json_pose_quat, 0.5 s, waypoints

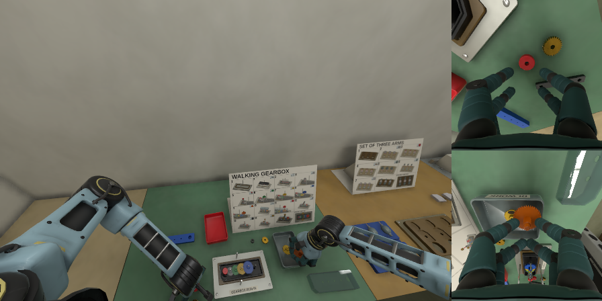R 371 -225 77, -5 16 -99, -95 -32 0, 23, tips 18 -19 131, 19 20 132, -19 6 127, -19 -7 128. L 213 165 47, 5 13 -99, -93 36 0, 39, tips 18 27 131, 19 -28 131, -19 -28 131, -19 28 131. Base. Camera 136 16 780, 74 15 -66, 20 -98 0
{"right": {"position": [0.371, -0.225, 0.077], "rotation": [0.050, -0.810, 0.581, 0.069], "gripper": 0.023, "thumb": [0.018, -0.019, 0.131], "index": [0.019, 0.020, 0.132], "middle": [-0.019, 0.006, 0.127], "ring": [-0.019, -0.007, 0.128]}, "left": {"position": [0.213, 0.165, 0.047], "rotation": [0.058, -0.563, 0.824, 0.040], "gripper": 0.039, "thumb": [0.018, 0.027, 0.131], "index": [0.019, -0.028, 0.131], "middle": [-0.019, -0.028, 0.131], "ring": [-0.019, 0.028, 0.131]}, "base": [0.000, 0.000, 0.000]}

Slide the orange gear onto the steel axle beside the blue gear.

{"right": {"position": [0.318, -0.097, 0.093], "rotation": [0.052, -0.810, 0.580, 0.072], "gripper": 0.008, "thumb": [0.018, -0.007, 0.128], "index": [0.019, 0.004, 0.126], "middle": [-0.019, 0.003, 0.126], "ring": [-0.019, -0.003, 0.126]}, "left": {"gripper": 0.038}}
